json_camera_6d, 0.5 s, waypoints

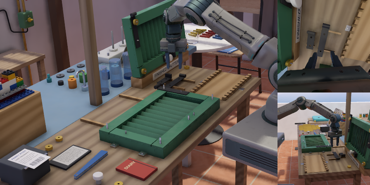R 158 -120 2060, 6 92 40, 96 6 -28, 43. Base. Camera 1608, -6 -91 -40
{"arm": {"position": [0.158, -0.120, 2.060], "rotation": [0.282, -0.396, 0.874, 0.957, 0.059, -0.283], "gripper": 0.043}, "base": [0.000, 0.000, 0.000]}

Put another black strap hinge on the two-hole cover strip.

{"arm": {"position": [0.168, -0.096, 2.105], "rotation": [0.557, -0.363, 0.747, 0.828, 0.180, -0.530], "gripper": 0.043}, "base": [0.000, 0.000, 0.000]}
